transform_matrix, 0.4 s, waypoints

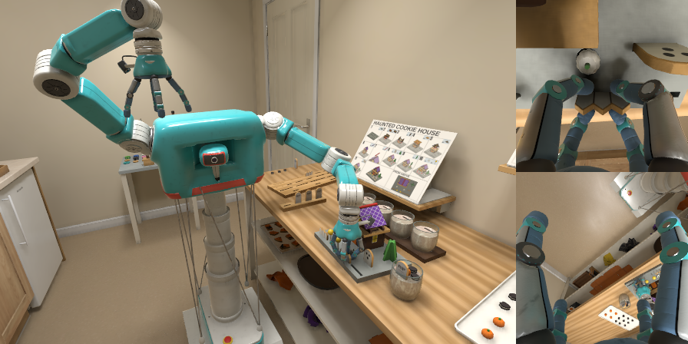R 372 -195 531, 0 0 -100, 0 100 0, 126, tips 0 -73 123, 72 0 123, 0 72 123, -72 0 123. L 522 300 33, 1 -1 -100, 79 62 0, 28, tips 0 21 123, 21 0 123, 0 -21 123, -20 0 123. Base. Camera 1098 -236 598, -87 36 -33, 40 92 -5
right matrix: -1.000 0.000 0.000 0.372 0.000 1.000 -0.001 -0.195 0.000 -0.001 -1.000 0.531; gripper: 0.126; thumb: 0.000 -0.073 0.123; index: 0.072 0.000 0.123; middle: 0.000 0.072 0.123; ring: -0.072 0.000 0.123
left matrix: -0.619 0.785 0.008 0.522 0.785 0.619 -0.009 0.300 -0.012 0.001 -1.000 0.033; gripper: 0.028; thumb: 0.000 0.021 0.123; index: 0.021 0.000 0.123; middle: 0.000 -0.021 0.123; ring: -0.020 0.000 0.123
base: 0.000 0.000 0.000

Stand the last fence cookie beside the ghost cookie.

left matrix: -0.619 0.785 0.008 0.522 0.785 0.619 -0.009 0.299 -0.012 0.001 -1.000 0.131; thumb: 0.000 0.021 0.124
